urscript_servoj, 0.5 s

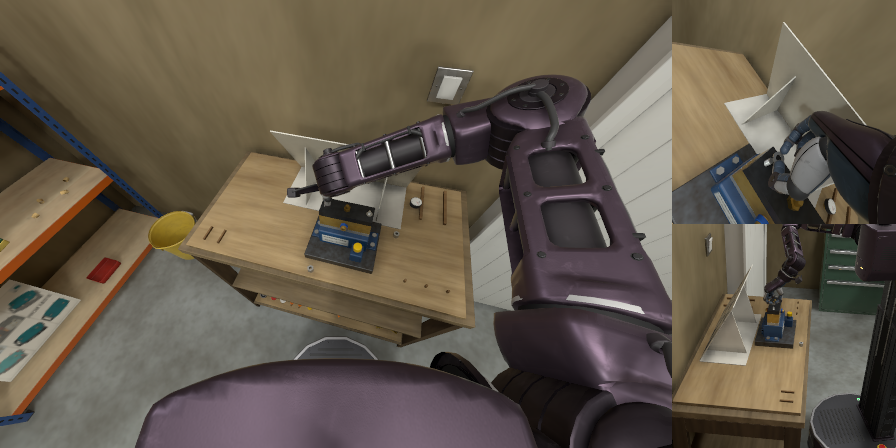R joints 99 18 -116 111 49 -68 102, 493 22 202, 0 0 -100, 100 8 0, 5, tips 15 24 92, 16 47 92, 6 37 54, -8 36 49, -18 34 44. Torso joints 786. Base. Head 0 57. Camera 121 -2 654, 54 0 -84, 0 -100 0
servoj([1.7214, 0.3203, -2.0254, 1.9318, 0.8622, -1.1868, 1.7839])
rq_move(239)
set_thumb([0.015, 0.024, 0.092])
set_index([0.016, 0.047, 0.092])
set_middle([0.006, 0.037, 0.054])
set_ring([-0.008, 0.036, 0.049])
set_little([-0.018, 0.034, 0.044])
set_torso([0.786])
set_base([0.000, 0.000, 0.0000])
set_head([0.0006, 0.9974])

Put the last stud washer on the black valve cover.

servoj([1.7058, 0.3196, -2.0301, 1.9286, 0.8422, -1.1856, 1.7913])
rq_move(255)
set_thumb([0.015, 0.028, 0.089])
set_index([0.017, 0.042, 0.089])
set_little([-0.018, 0.035, 0.045])
set_base([0.000, 0.000, 0.0001])
set_head([-0.0009, 0.9967])
